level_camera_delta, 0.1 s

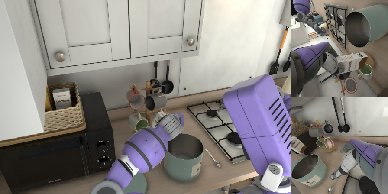R 389 657 898, -63 68 -37, -50 1 87, 59, tips 15 -4 124, 15 98 126, 6 43 74, -10 40 66. L 79 600 779, -45 41 79, -89 -24 -39, 13, tips 17 -27 124, 15 -66 125, 7 -45 63, -10 -43 56. Camera 877, 0 53 85, 100 0 0

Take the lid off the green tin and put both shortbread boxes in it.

R500500500500500500499t500500500i501500500m500500500r500500500 L521511502494504492487t502473490i504524491m500500500r500501501
